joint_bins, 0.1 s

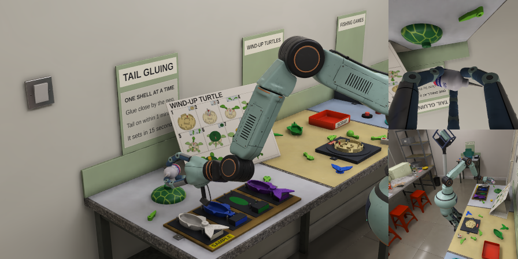R joints -36 49 101 54 -59 -73, 618 258 132, 93 -16 -32, 34 71 62, 40, tips 0 -29 147, 21 12 146, -26 16 147. Torso joints 285. Base. Camera -163 1538 823, 45 -82 -34, -88 -47 -3

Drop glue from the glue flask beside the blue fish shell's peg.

129 128 124 129 134 140 44 128 128 128 128 128 128 128 128 128 128 128 128 128
